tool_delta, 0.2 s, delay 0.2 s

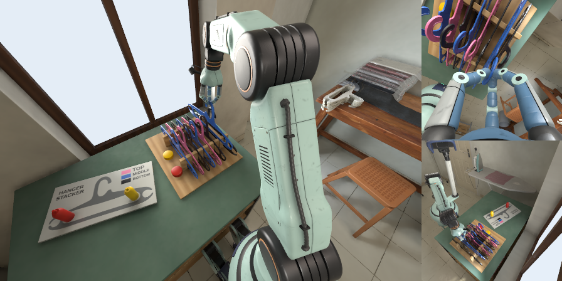R -5 404 586, -8 100 -2, 80 8 59, 1, tips 0 -11 146, 6 4 146, -5 4 146. Base. Camera 668, 0 75 66, 100 0 0

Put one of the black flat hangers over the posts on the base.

R500499532498501500499t500513493i485490490m514491490 B500500500
